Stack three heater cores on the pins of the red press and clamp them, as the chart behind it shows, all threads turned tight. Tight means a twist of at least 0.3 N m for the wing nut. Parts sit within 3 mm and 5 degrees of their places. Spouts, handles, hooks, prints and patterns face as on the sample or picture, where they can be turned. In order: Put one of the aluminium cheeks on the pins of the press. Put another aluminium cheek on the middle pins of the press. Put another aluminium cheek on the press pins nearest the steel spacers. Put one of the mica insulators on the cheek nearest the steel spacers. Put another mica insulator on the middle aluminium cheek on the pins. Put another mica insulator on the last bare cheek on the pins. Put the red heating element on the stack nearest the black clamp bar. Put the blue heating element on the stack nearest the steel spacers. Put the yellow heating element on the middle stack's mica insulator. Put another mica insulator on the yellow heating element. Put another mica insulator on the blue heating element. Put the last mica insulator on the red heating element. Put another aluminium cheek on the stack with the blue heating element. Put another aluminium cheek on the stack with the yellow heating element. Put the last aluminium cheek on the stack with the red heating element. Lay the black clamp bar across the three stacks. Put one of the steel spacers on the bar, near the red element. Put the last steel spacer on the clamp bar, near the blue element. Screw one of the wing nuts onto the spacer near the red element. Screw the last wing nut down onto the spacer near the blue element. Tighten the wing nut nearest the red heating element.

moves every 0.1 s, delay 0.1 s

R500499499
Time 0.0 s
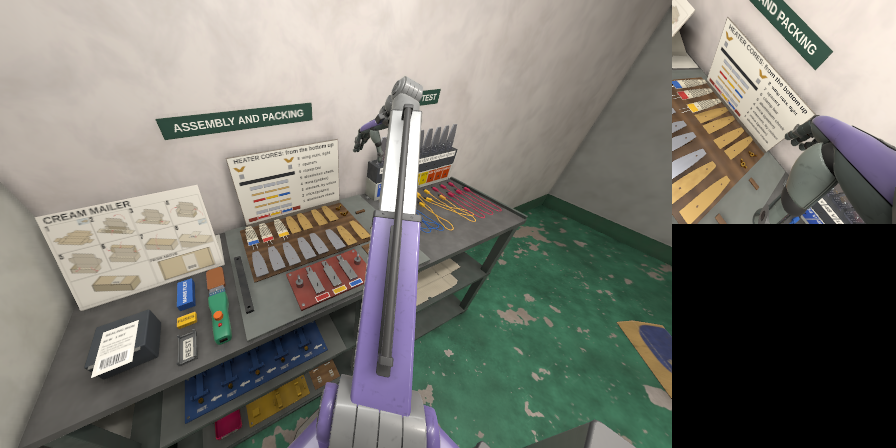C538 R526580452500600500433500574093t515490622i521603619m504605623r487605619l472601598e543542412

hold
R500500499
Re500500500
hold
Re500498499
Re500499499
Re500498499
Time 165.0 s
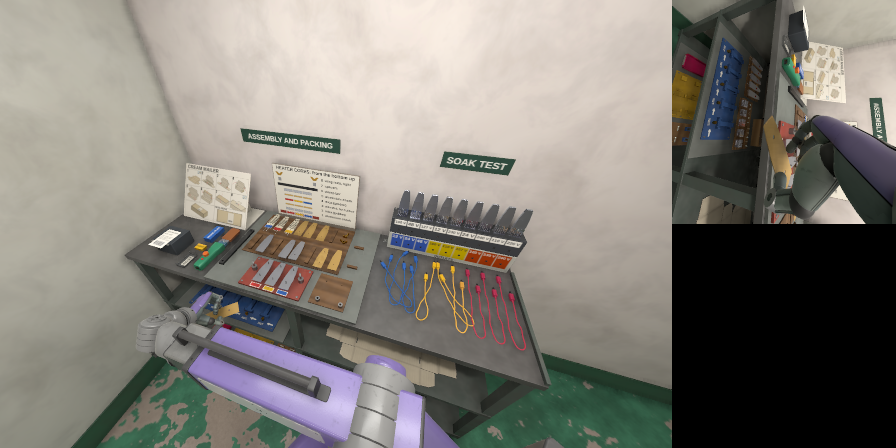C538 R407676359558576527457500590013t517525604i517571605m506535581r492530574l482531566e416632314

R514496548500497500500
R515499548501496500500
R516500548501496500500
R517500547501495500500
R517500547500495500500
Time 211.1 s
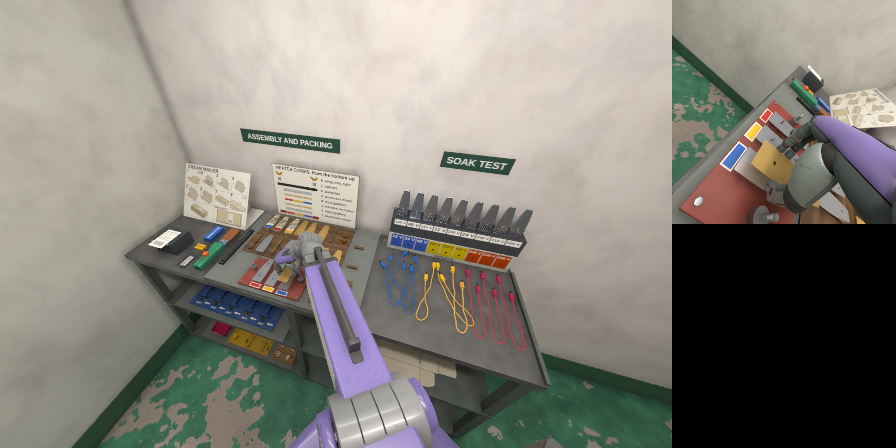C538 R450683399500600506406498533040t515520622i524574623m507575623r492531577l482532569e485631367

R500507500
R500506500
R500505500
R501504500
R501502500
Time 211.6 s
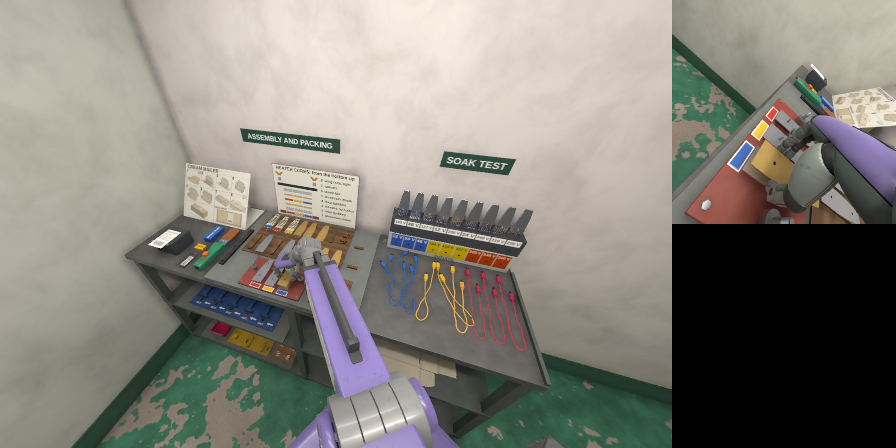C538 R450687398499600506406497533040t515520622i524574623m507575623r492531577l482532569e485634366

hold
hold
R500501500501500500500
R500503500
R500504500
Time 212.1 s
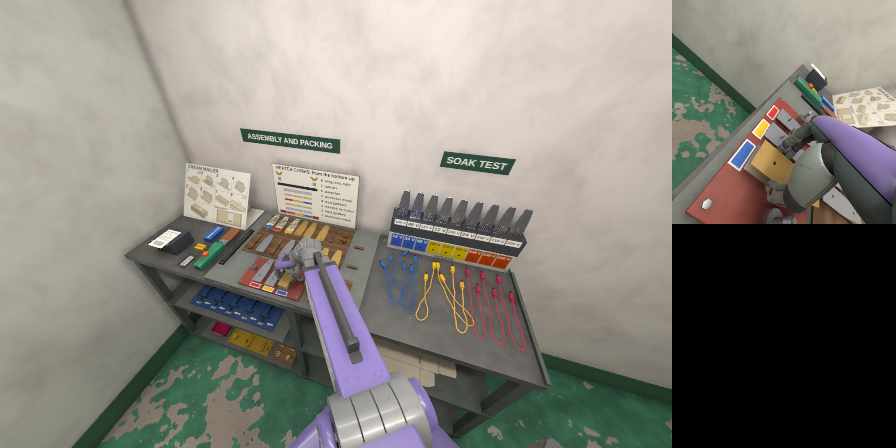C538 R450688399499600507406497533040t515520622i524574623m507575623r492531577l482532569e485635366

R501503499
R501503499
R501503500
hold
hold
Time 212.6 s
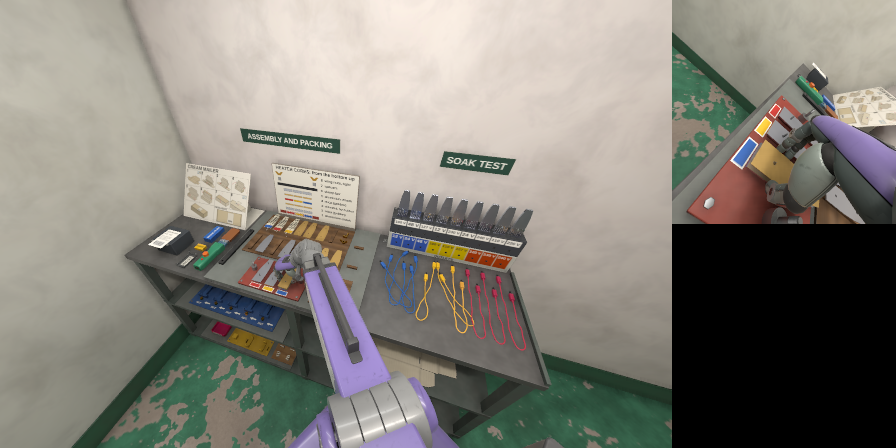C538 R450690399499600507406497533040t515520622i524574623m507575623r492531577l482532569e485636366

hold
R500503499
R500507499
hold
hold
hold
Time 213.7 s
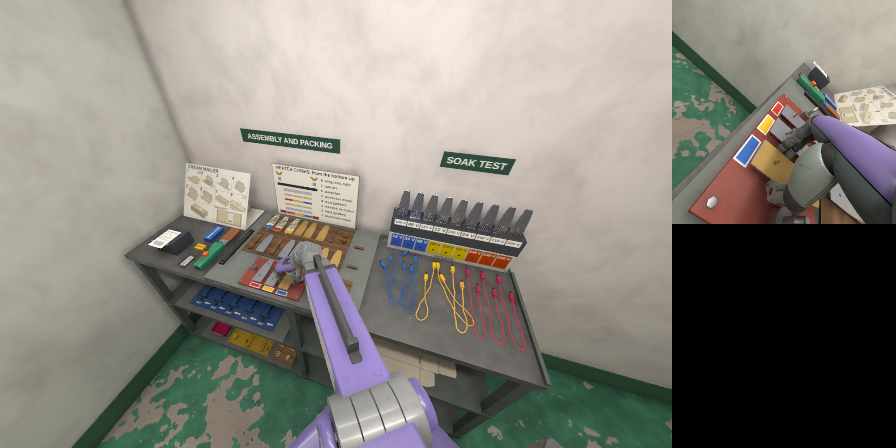C538 R450692399499600507406497533042t515519622i524575623m507576623r492531577l482532569e485638366

Rt500498500i500502500
Rt500497500i500504500m500503500
Rt500498500i500503500m500501500r500500501l500500501
Ri500501500
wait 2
Rt500501500
R501498500
R501492500l500501501
R501484500
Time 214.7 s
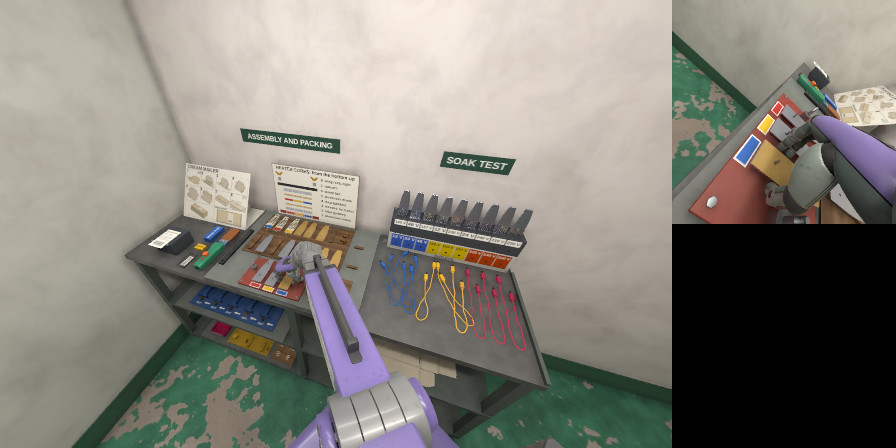C538 R450692399499600507406497533046t515518622i524578623m507578623r492531578l482532570e485638366

R500479499
R500478499
R501479501
R502481504
R506486512
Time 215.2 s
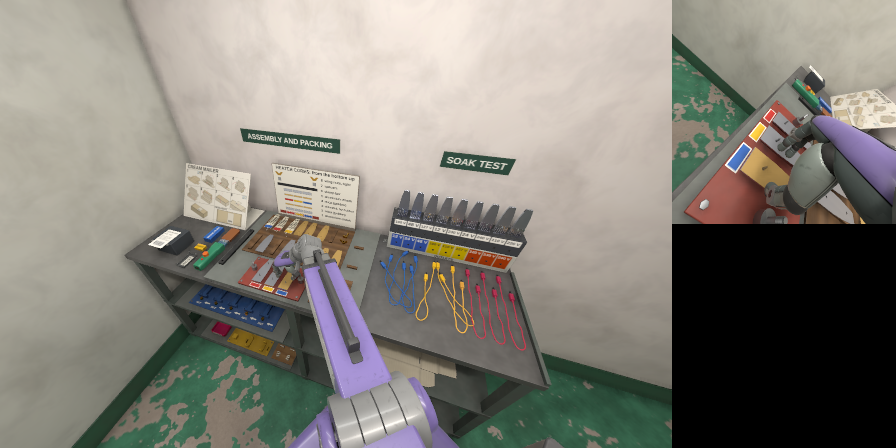C538 R450683399500600507406497533045t515518622i524578623m507578623r492531578l482533571e485631366

R510492522
R516498535
R521502545499500500500
R524504552
R525504555498500501500
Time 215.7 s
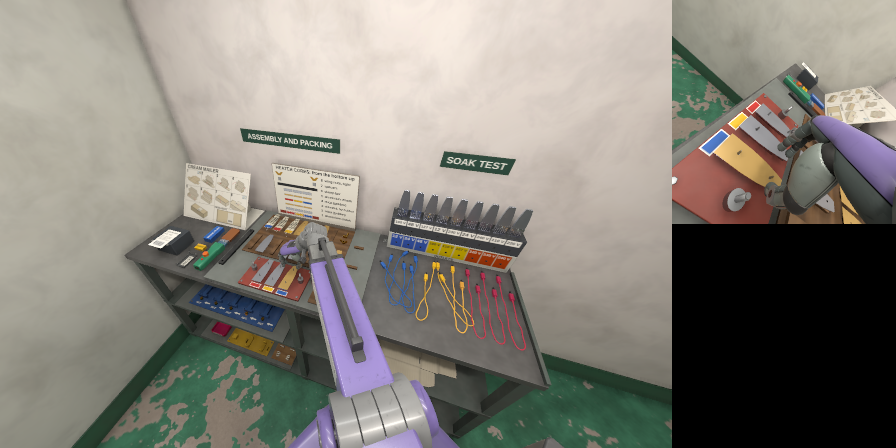C538 R456680411499600506406497533045t515518622i524578623m507578623r492531578l482533571e489629378

R525504555
R525504555
R524505554499501500500
R524504555
R525504555499500500500
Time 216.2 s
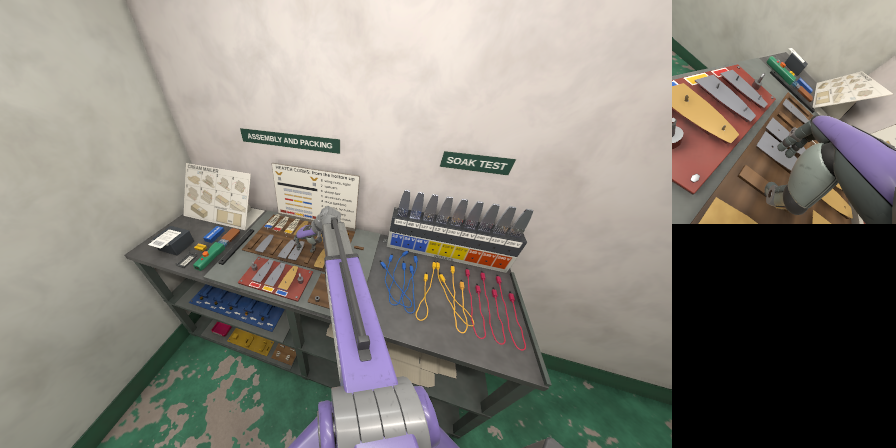C538 R468683437498600504406497533045t515518622i524578623m507578623r492531578l482533571e499631405

R525504554
R524504552499500500500
R522505548
R518505539
R513506528500500500500
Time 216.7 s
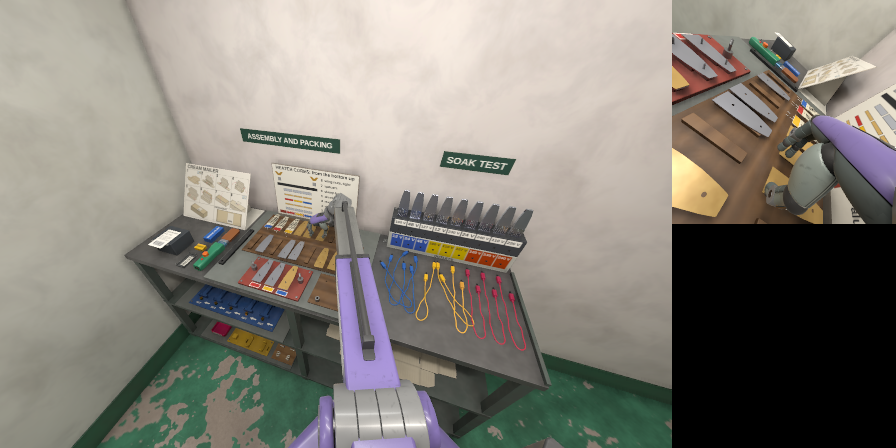C538 R480685463498600501406498533045t515518622i524578623m507578623r492531578l482533571e509633432

R508506515
R503507506
R500507500
R499506499
hold
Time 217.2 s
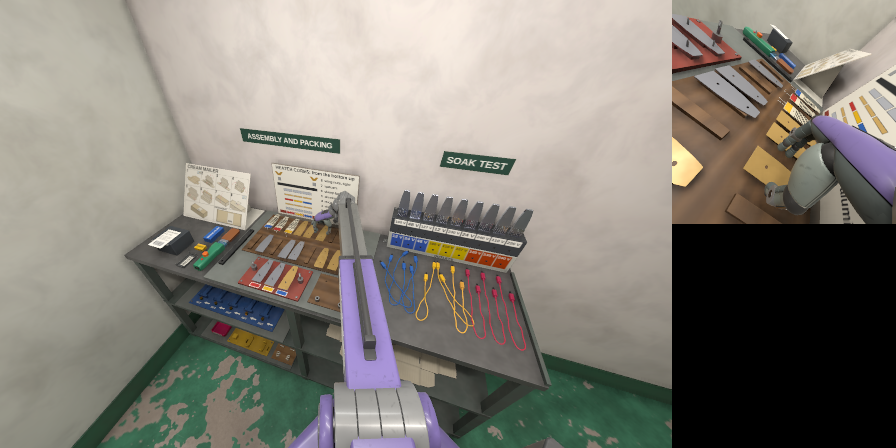C538 R483689471498600501406498533045t515518622i524578623m507578623r492531578l482533571e512637440

R500501499
hold
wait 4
R500498498
hold
hold
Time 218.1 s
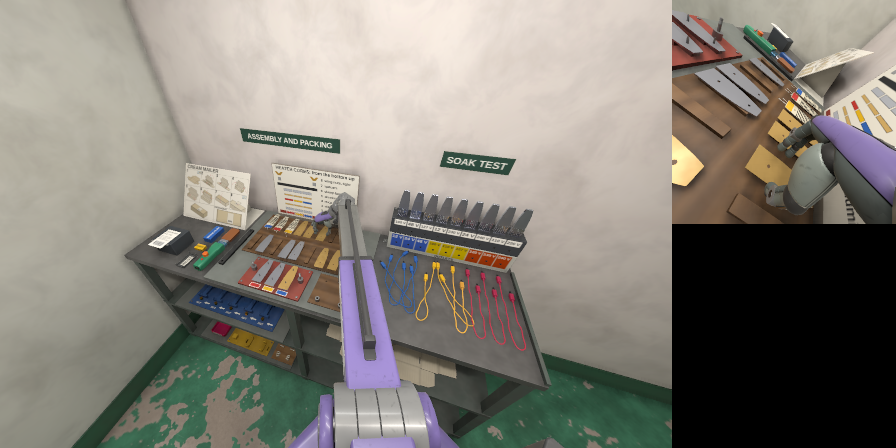C538 R483690471498600501406498533045t515518622i524578623m507578623r492531578l482533571e512638439

hold
R500504500
R499510500
R499512499
R500510499
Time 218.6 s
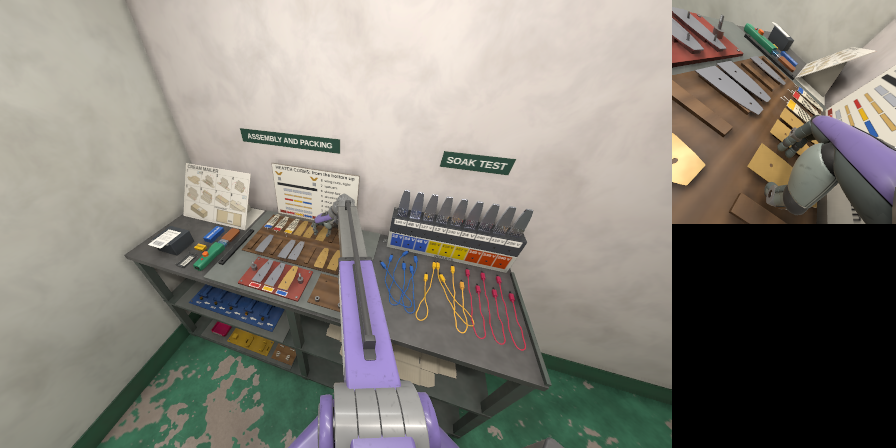C538 R483693471498600501406498533045t515518622i524578623m507578623r492531578l482533571e512639439

hold
hold
Rt500499500
Rt500503500m500497500
Ri500499500
Rm500497500
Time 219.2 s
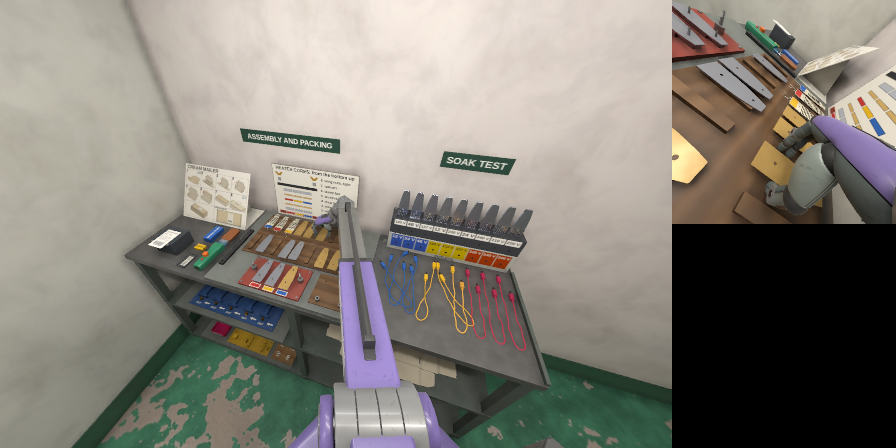C538 R483694471498600501406498533043t515519622i524578623m507576623r492531578l482533571e512641440

hold
Ri500496500
Rt500503499i500495499m500498499r500500498l501500499
Rr500500497l501499498
Ri500497500m500498500r500499497l501499497
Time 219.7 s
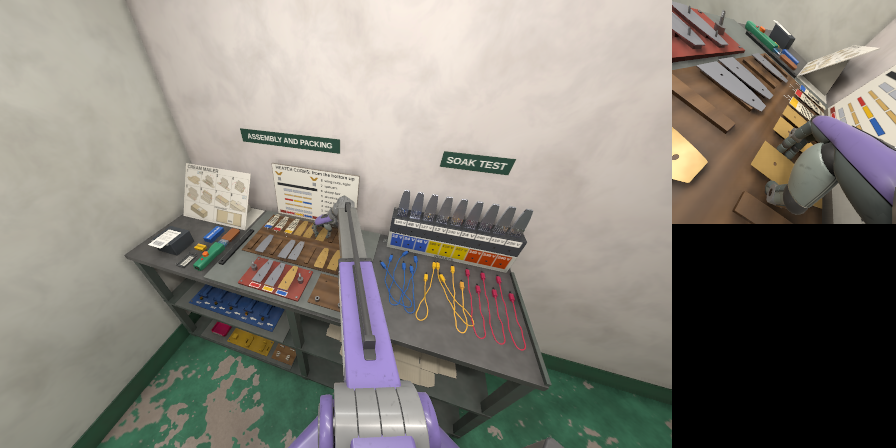C538 R483694471498600501406498533040t515519622i524574623m507574623r492531577l482533570e512641440

Ri500498500r500499497
Ri500499500
Rr500500498
R500499500
hold
R500498499
R500495499
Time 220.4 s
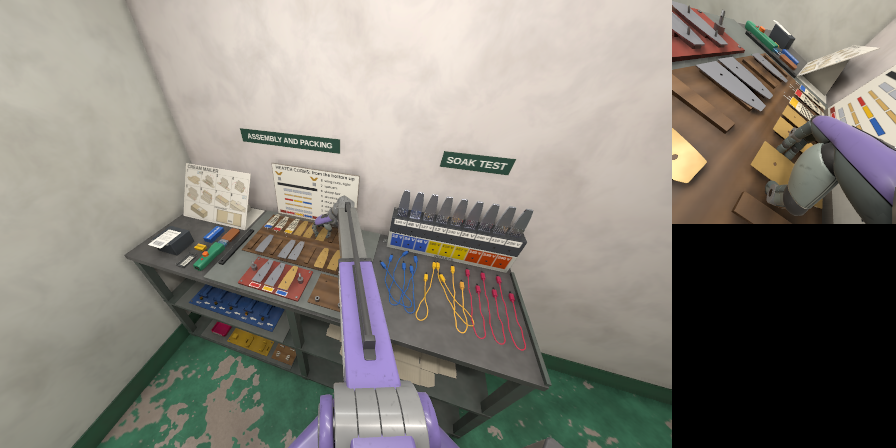C538 R483694471498600501406498533039t515519622i524574623m507573623r492530574l482531567e512641440

R500492499
R500490499
R500490499
R500492499
hold
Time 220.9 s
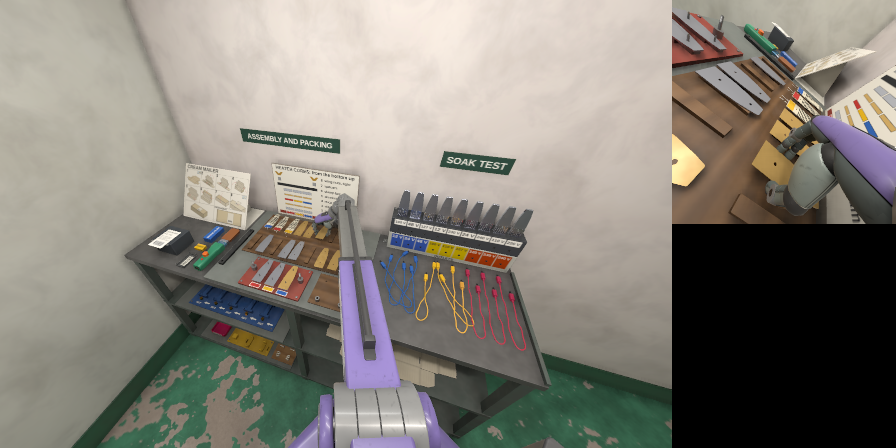C538 R483691471498600501406498533039t515519622i524574623m507574623r492530574l482531567e512639439

hold
hold
R499494498
R498488496
R492487488
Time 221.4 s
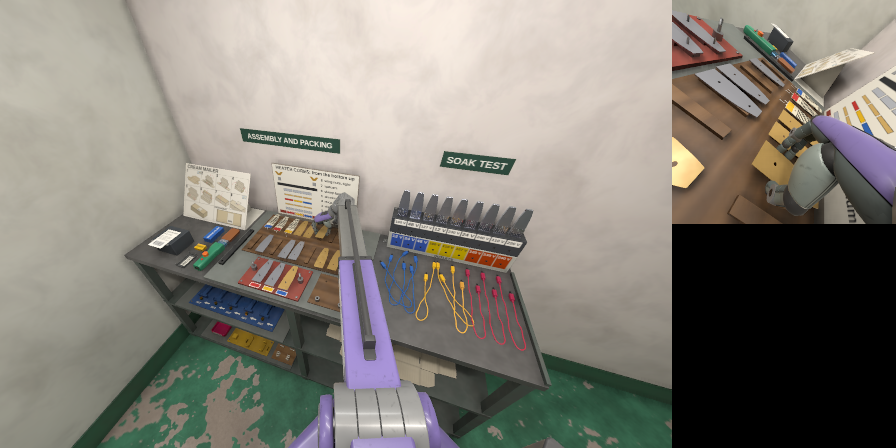C538 R483689470498600501406498533039t515519622i524574623m507574623r492530574l482531567e512637439

R486490478501500500500
R478494466
R473495458501500500500
R468496453501500500500
R467497451502500500500
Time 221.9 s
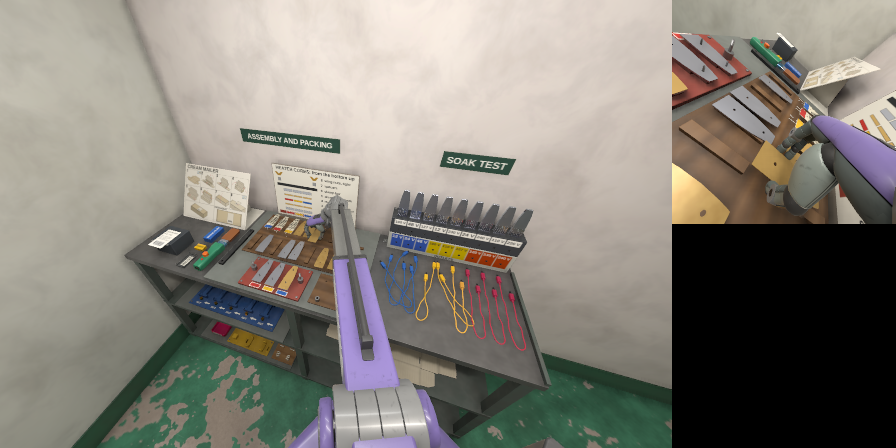C538 R473686457498600502406497533039t515519622i524574623m507574623r492530574l482531567e505634427

R466497450
R467497451502500499500
R467497451
R467497450
R467497450501499500500
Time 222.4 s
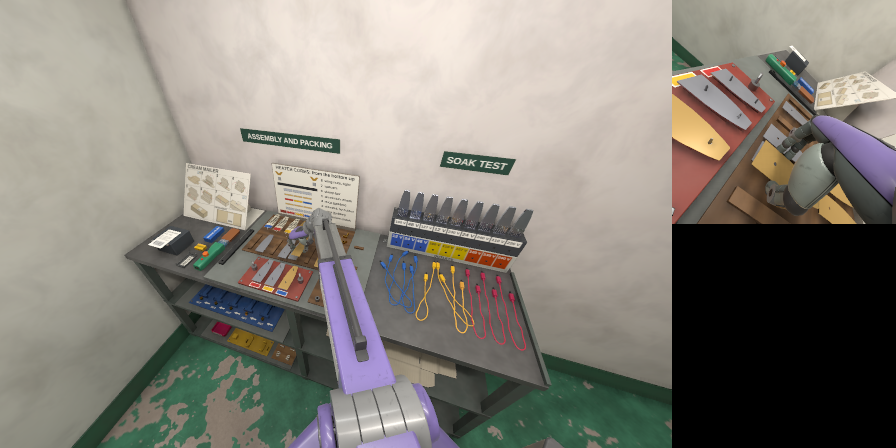C538 R455685431499600505406498533039t515519622i524574623m507574623r492530574l482531567e488633398

R467497451502499500500
R467497451
R468497453501500500500
R473499460501500500500
R478501467
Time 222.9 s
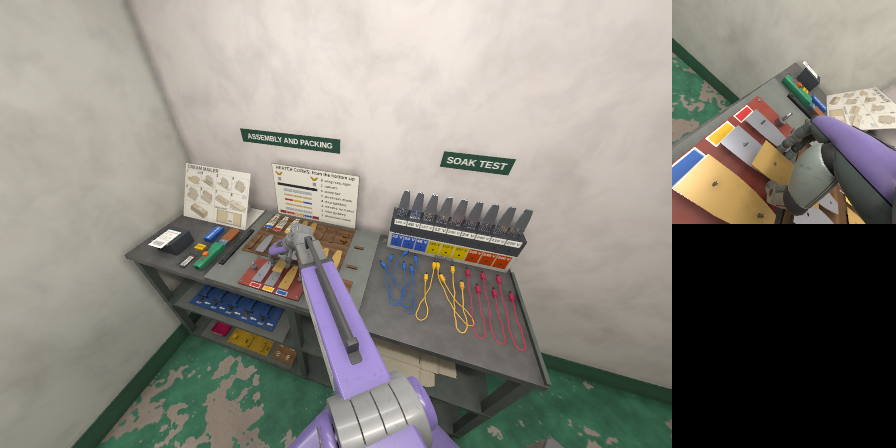C538 R441684411500600508405497532039t515519622i524574623m507574623r492530574l482531567e478632380

R486503478
R492505488500500500500
R497506495
R500506499
R501505500
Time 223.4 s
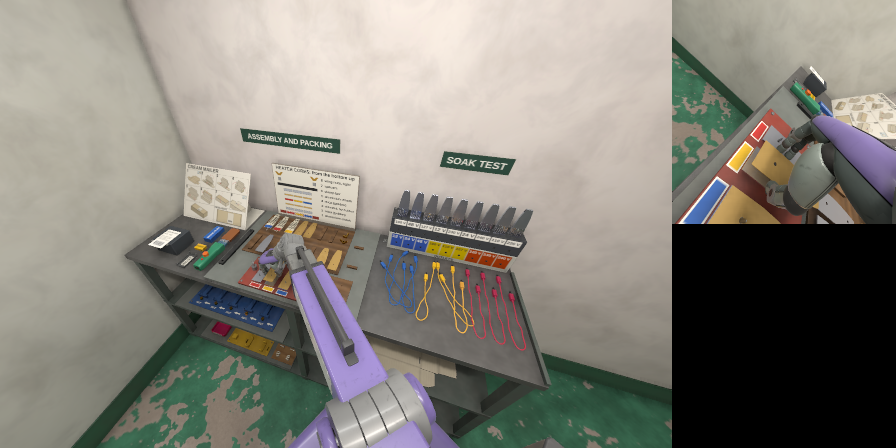C538 R435686403501600509405498532039t515519622i524574623m507574623r492530574l482531567e472633370

R501504500
R501503500
hold
hold
hold
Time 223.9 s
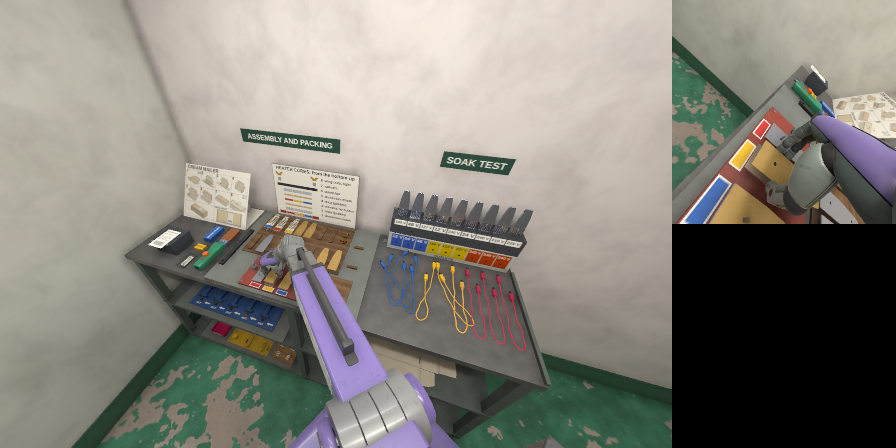C538 R435688403500600509405498532039t515519622i524574623m507574623r492530574l482531567e472635371

hold
R500499499
R500500499
R501502500
R501504500
R501504500
R500503500
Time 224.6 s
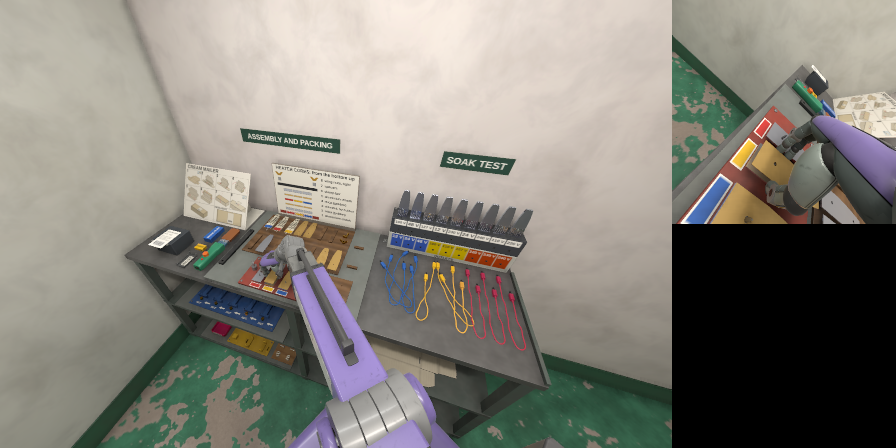C538 R435689403500600509405498532039t515519622i524574623m507574623r492530574l482531567e472636371

R500503500
R500504500
R501506499
R501506499
hold
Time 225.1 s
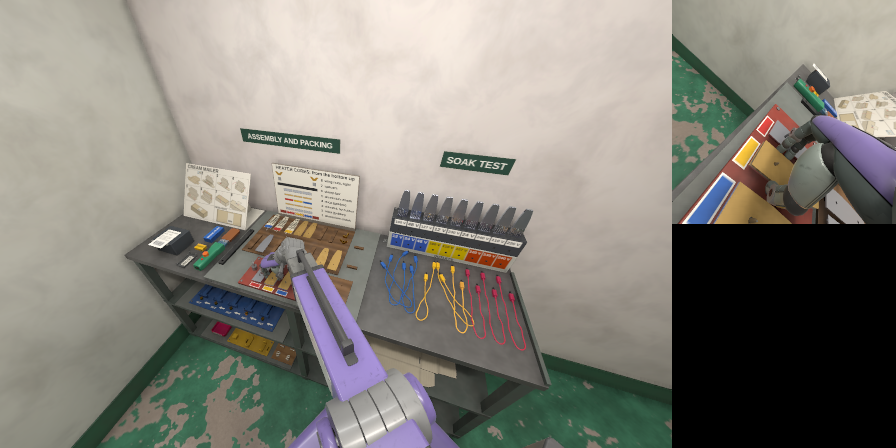C538 R435692403500600509405498532039t515519622i524574623m507574623r492530574l482531567e472638371

hold
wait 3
R501500501
hold
hold
hold
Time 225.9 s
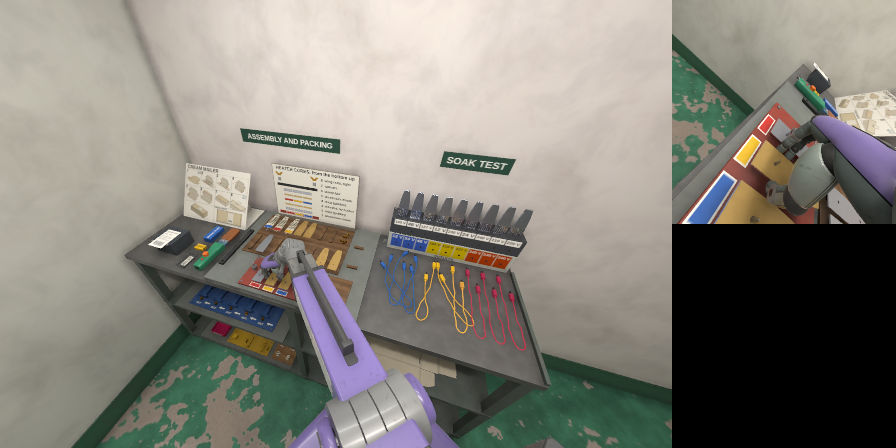C538 R435692403500600509405498532039t515519622i524574623m507574623r492530574l482531567e472639371

Rl501500500
R502500499t500501500m500499500l501500500
Rt500499500i500501500m500501500r500500501l499500500
R501498500r500500501l499500500
R501491500t500498500i500501500m500501500r500500499
R501485501i500501500m500501500r500500499l501500500
R504483507501500500500i500502500m500503500r500500501l501500501
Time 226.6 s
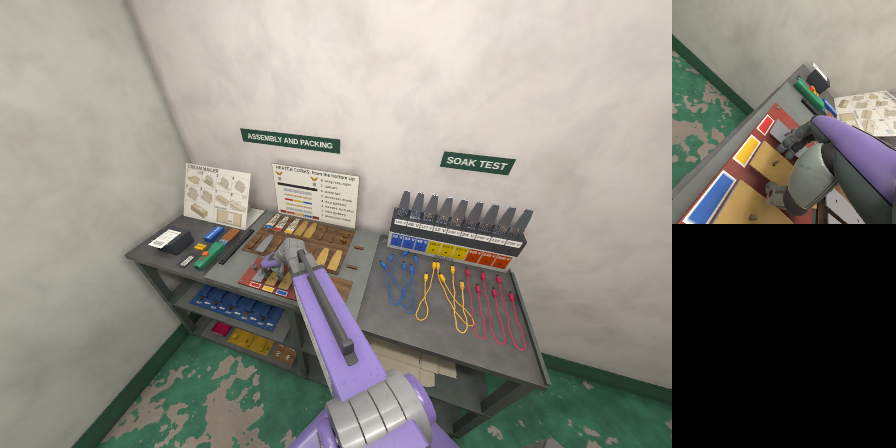C538 R436691403500600509405498532042t515518622i524575623m507575623r492530574l481531567e473638371

R507486516i500502500r499501502l501501502
R512491529502500500500i500502500r499501503l500501502
R517495540503500500500l500501502
R522497550504500500500
R524498556505500500500l500500502
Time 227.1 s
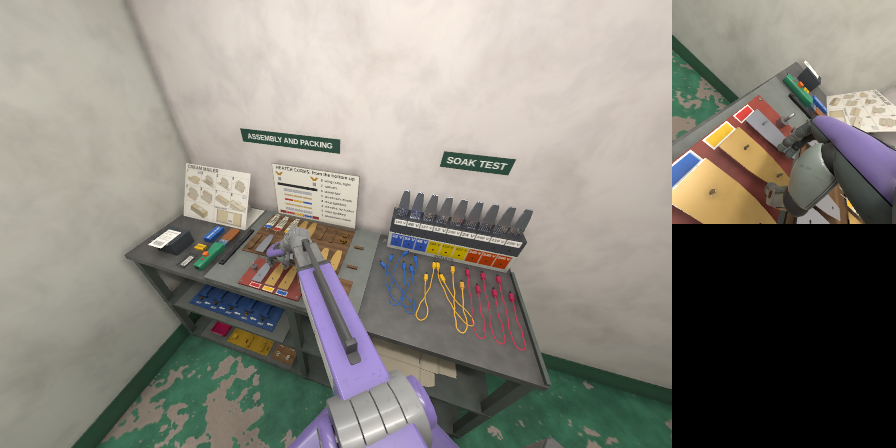C538 R442686418501599512405497532045t515517622i524577623m507578623r491531577l482532569e477634383

R524499558505500499500
R524499558505500499500
R524499557505500499500
R525499557505501499500
R524499557505501499500
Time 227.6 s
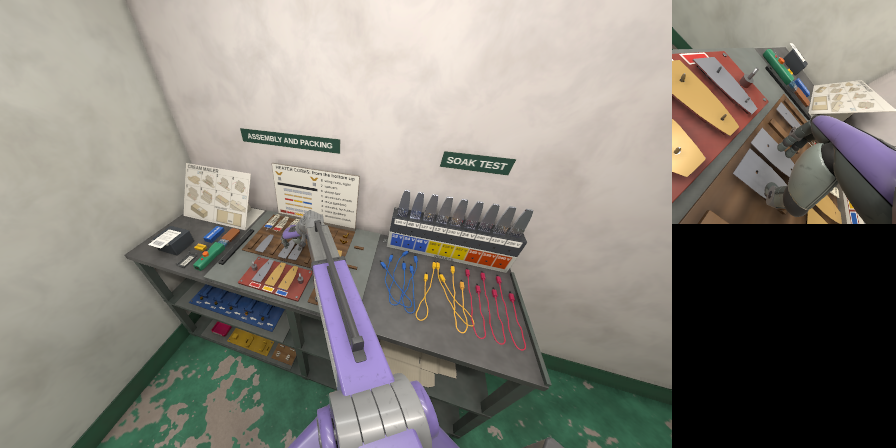C538 R454686446502598519405495532045t515517622i524577623m507578623r491531578l481532570e486634407

R525498557505501500500
R524498557505500500500
R524498557505500499500
R524499556505500499500
R522499552505500499500
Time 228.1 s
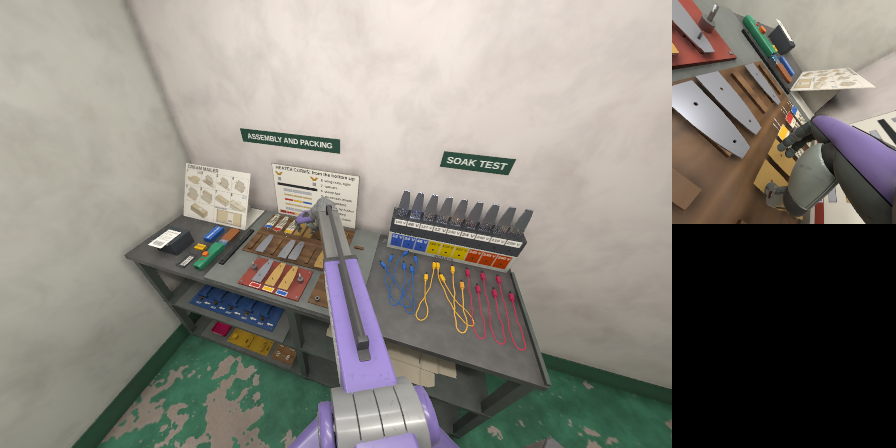C538 R465685472503597526405494532045t515517622i524577623m507578623r491531578l481532570e493635426

R519501543504500500500
R514502533504500500500
R508505519
R504506508
R501507501
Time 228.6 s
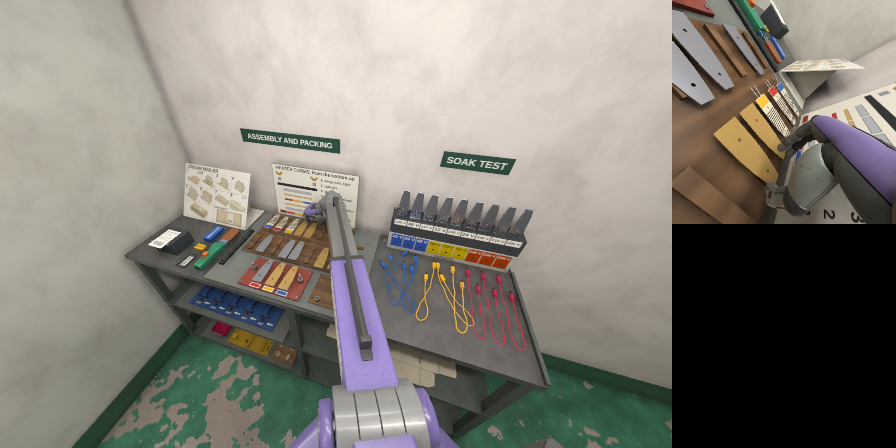C538 R472687489503595531405493531045t515517622i524577623m507578623r491531578l481532570e500638443

R500506499
R500504498
hold
hold
hold
hold
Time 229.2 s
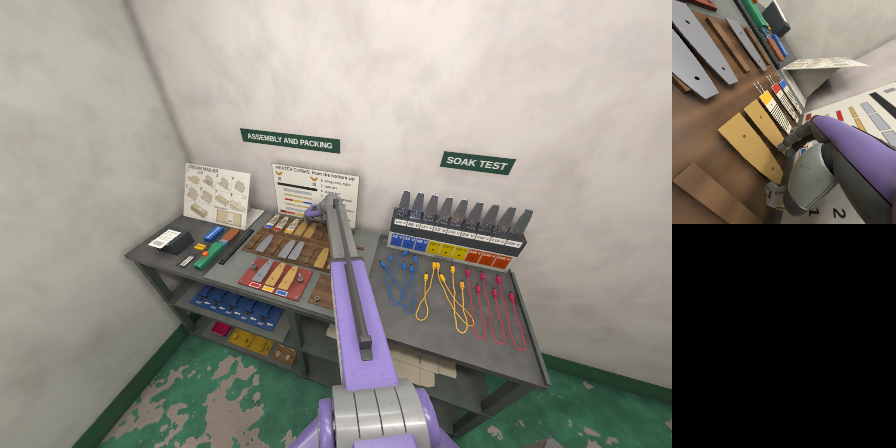C538 R472689489503595531405493531045t515517622i524577623m507578623r491531578l481532570e500640443

hold
R500497499
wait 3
R500504499
R500509499500501500500
R500512499
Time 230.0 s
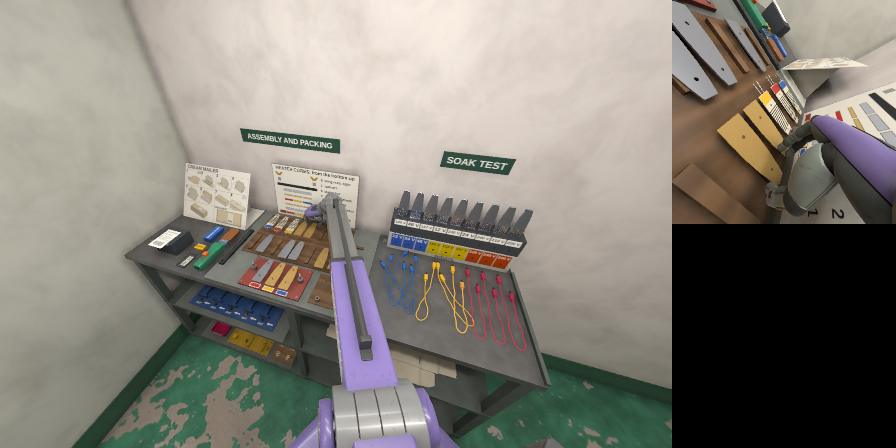C538 R472690489503595531405493531045t515517622i524577623m507578623r491531578l481532570e500640443

R500510499
R500506497498500500500
R499502494496500500500
R498499493495500501500
R498499493496500501500
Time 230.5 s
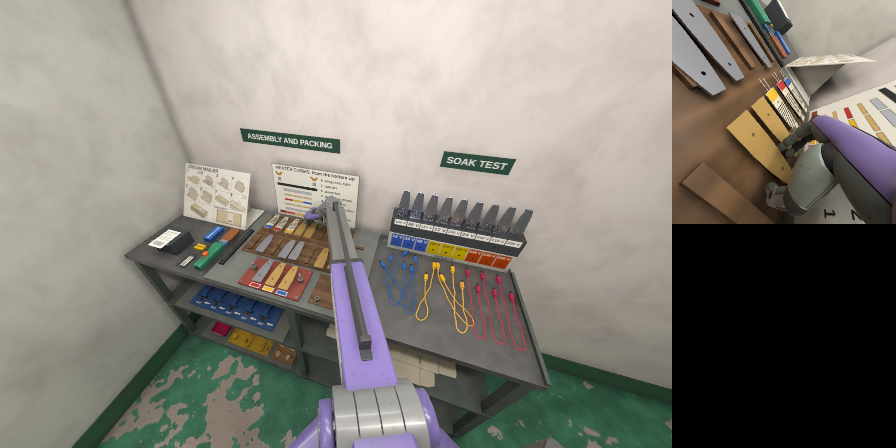C538 R472694488503596528406494532045t515517622i524577623m507578623r491531578l481532570e500643443

R499499493496500501500
R499499493495500501500t501500501
R499499493495500501500
R499499494495500501500
R499499493496500501500
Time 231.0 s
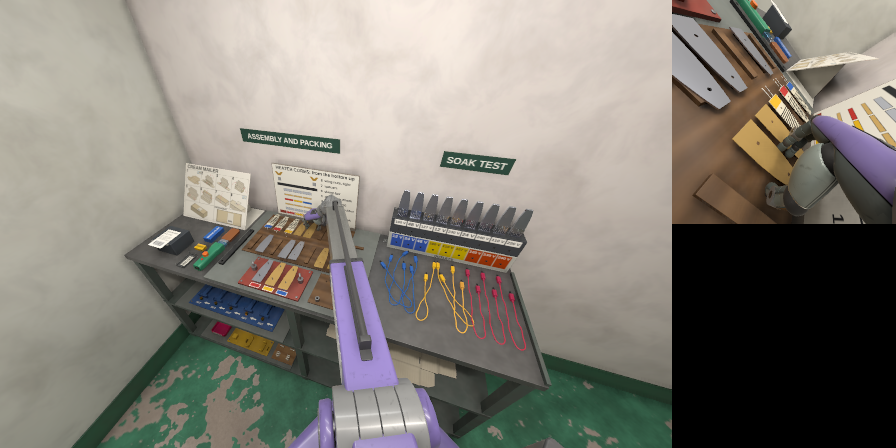C538 R471694484502598520406495533045t515518622i524577623m507578623r491531578l481532570e500642444

R499499493496500501500
R499499493496499501500
R499499494495499501500
R498499494495500501500
R498499493495500501500
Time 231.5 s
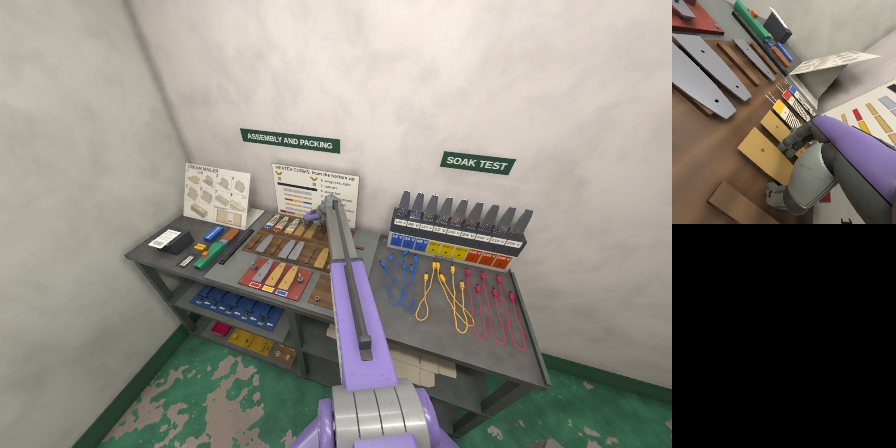C538 R470694481500599513405496532045t515518622i524577623m507578623r491531578l481532570e500642444

R498499493496500501500
R499500494496500501500
R498500494496500501500t501500499
R498500493495500501500
R498500493495500501500
